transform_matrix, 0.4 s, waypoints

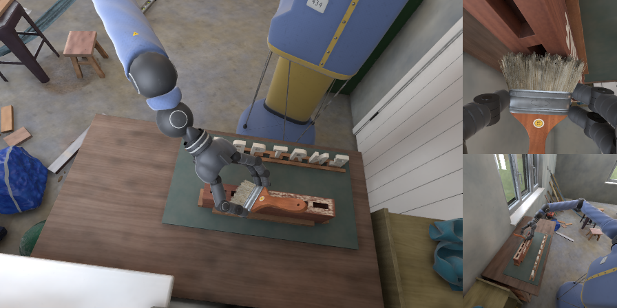R 804 24 151, 7 81 -58, -100 9 0, 70, tips 0 -47 176, 15 46 178, -15 46 178. Base. Camera 1011 18 736, -44 -14 -89, -45 89 8
matrix: -0.055 -0.996 0.074 0.804 -0.580 0.093 0.810 0.024 -0.813 0.002 -0.582 0.151; gripper: 0.070; thumb: 0.000 -0.047 0.176; index: 0.015 0.046 0.178; middle: -0.015 0.046 0.178
base: 0.000 0.000 0.000

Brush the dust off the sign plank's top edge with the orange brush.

matrix: -0.055 -0.996 0.075 0.775 -0.575 0.093 0.813 0.103 -0.817 0.001 -0.577 0.151; gripper: 0.056; thumb: 0.000 -0.026 0.172; index: 0.015 0.029 0.175; middle: -0.015 0.029 0.175
